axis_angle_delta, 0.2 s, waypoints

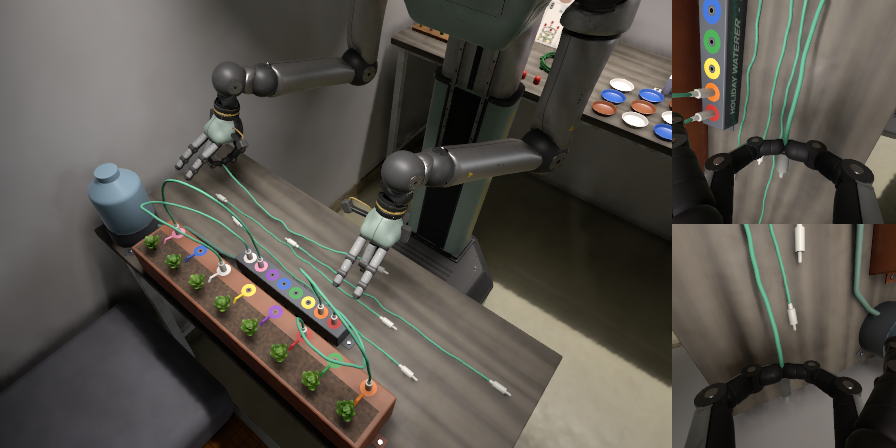R 500 -374 73, 27 -9 -96, 95 -14 28, 0, tips 0 -10 128, 23 103 128, 0 6 131, -23 103 128. L 505 104 73, 30 -2 -95, -95 -12 -30, 0, tips 0 10 127, 23 -104 128, 0 -7 130, -23 -104 128. Base. Camera 968 396 855, -50 -41 -76, -64 77 0

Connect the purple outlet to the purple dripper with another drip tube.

right position: 0.3 0.7 3.7; rotation: -0.25 -0.86 -0.44 8.0; thumb: 0.0 1.9 -1.4; index: 0.0 0.0 0.0; middle: 0.0 -3.0 -2.6; ring: 0.0 0.0 0.0
left position: 0.3 -0.2 3.7; rotation: -0.26 -0.88 0.41 9.8; thumb: 0.0 -1.8 -1.2; index: 0.0 0.0 0.0; middle: 0.0 3.0 -2.7; ring: 0.0 0.0 0.0
base: 0.0 0.0 0.0
